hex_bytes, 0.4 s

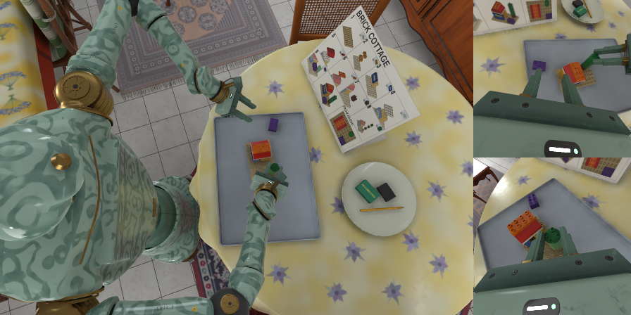R 139 945 207, 29 61 73, 93 0 -37, 31. L 53 880 385, 74 64 -21, -27 -1 -96, 40. Base. Camera 1039, 1 97 25, 100 -1 0

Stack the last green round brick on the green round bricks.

7C28038307F77F07F5CFD800800800800800800A23800800800
